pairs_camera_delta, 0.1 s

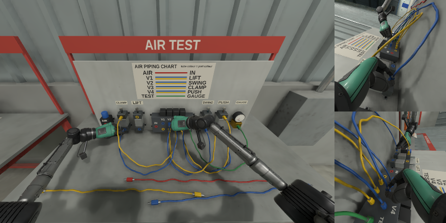R 55 92 654, -1 17 99, -100 2 -1, 1, tips 15 36 124, 16 59 125, 7 45 63, -10 43 56, -22 41 51. L -281 136 680, 36 23 90, -88 40 25, 2, tips 12 -35 124, 16 -59 126, 7 -45 62, -10 -43 56, -22 -42 51. Base. Head 0 30. Camera 1395, 0 -84 -54

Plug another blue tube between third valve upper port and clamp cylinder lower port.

R: position x=-1 y=+1 z=+7 grip=-1 thumb thumb_x=+2 thumb_y=+19 thumb_z=-7 index index_x=+3 index_y=-18 index_z=-8 middle middle_x=+0 middle_y=+0 middle_z=+0 ring ring_x=+0 ring_y=+0 ring_z=+0 little little_x=+1 little_y=+0 little_z=+0 | L: position x=+1 y=+2 z=+6 rotation rx=-1.9 ry=+0.6 rz=+0.3 grip=-2 thumb thumb_x=+4 thumb_y=-13 thumb_z=-4 index index_x=+2 index_y=+12 index_z=-4 middle middle_x=+0 middle_y=+0 middle_z=+0 ring ring_x=+0 ring_y=+1 ring_z=+0 little little_x=+0 little_y=+0 little_z=+0 | base forward=+0 left=+0 turn_left=+0.0 | head pan=+0.2 tilt=-0.1
